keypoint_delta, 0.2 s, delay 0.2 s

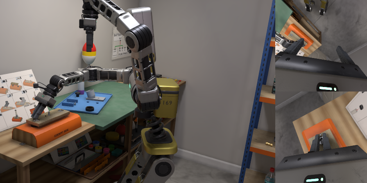R -483 574 1416, -43 78 -46, -73 0 68, 12. L -192 181 1270, 0 100 0, 10 0 -100, 110. Base. Camera 696, 2 28 96, 100 -7 0

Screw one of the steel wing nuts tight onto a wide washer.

R504505498493502511511502494 L499500500 B500500500
